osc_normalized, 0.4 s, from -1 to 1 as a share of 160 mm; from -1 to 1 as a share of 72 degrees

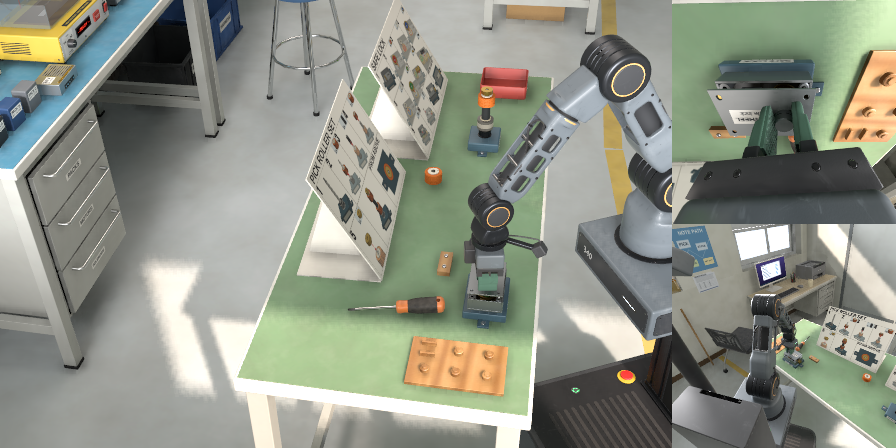R 440 0 899, -1 0 -100, 32 95 0, 21. Base. Camera 1055 1266 2142, -19 -77 -61, -96 28 -5

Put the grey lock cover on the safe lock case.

[-0.010, 0.002, -0.060, -0.002, -0.010, 0.001, 0.77, 0.000, 0.000, 0.000]
